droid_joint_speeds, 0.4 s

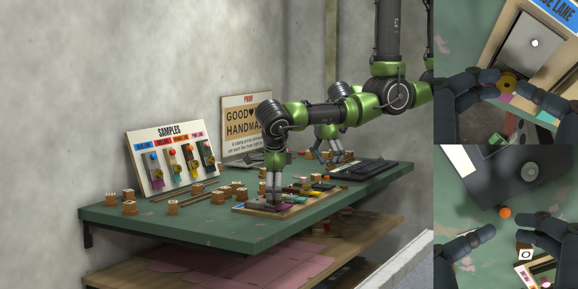R joints -49 -11 103 -35 -79 -107, 340 -8 49, -5 3 -100, -93 36 5, 22, tips 0 -20 129, 12 19 131, -12 19 131. L joints 58 -8 97 32 -109 62, 277 445 32, -3 5 -100, 41 -91 -6, 16, tips 0 19 127, 12 -14 131, -12 -13 130. Torso joints 816. Base. Camera -493 1823 435, 56 -81 -16, -82 -57 -1

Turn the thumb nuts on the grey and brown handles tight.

[0.00, 0.01, -0.01, 0.00, 0.00, 0.00, 0.82, 0.000, 0.000, 0.000, 0.000, 0.000, 0.000, 0.000, 0.000, 0.000, 0.00, 0.00, 0.00, 0.00, 0.00, 0.00, 1.00, 0.000, 0.000, 0.000, 0.000, 0.000, 0.000, 0.000, 0.000, 0.000, 0.000, 0.000, 0.000, 0.000]
